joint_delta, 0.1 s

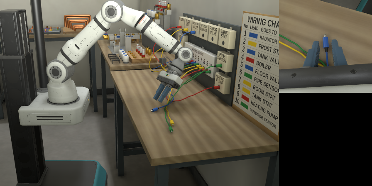R joints 13 39 87 -28 83 143, 532 -215 58, -52 -36 -78, -57 82 0, 23. Torso joints 333. Base. Camera 417 -1463 526, 2 94 -33, 100 -2 0

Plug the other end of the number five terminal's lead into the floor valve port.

R515490539511435490500 B500500500
